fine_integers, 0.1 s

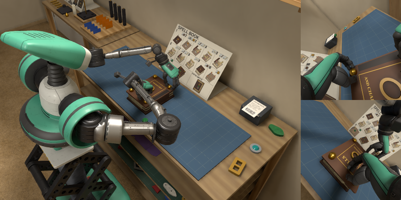R 442 -14 86, -1 0 -100, 95 30 -1, 13, tips 15 33 125, 23 62 125, 6 60 125, -10 40 66, -21 39 59. L 614 -48 89, 0 1 -100, -25 97 1, 24, tips 16 -27 124, 24 -66 125, 6 -66 124, -10 -42 57, -22 -40 52. Base. Camera -193 -859 1081, 46 56 -70, 77 -63 0
44152,-1407,8640,-18472,-25310,19,1296,1523,3298,12456,2349,6153,12524,637,6036,12530,-975,3976,6631,-2119,3934,5943,61435,-4775,8932,-3967,31139,132,2360,1640,-2740,12446,2401,-6625,12548,647,-6574,12444,-961,-4158,5658,-2202,-4045,5215,0,0,0

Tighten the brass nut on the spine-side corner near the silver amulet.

44047,-1516,7894,-18471,-25241,159,1432,1522,3198,12357,2449,6153,12524,640,6174,12629,-979,4033,6599,-2086,3930,5885,61451,-4775,8893,-10101,29742,139,2430,1636,-2783,12439,2398,-6634,12538,645,-6715,12458,-968,-4167,5639,-2115,-4071,5189,-5,-7,0
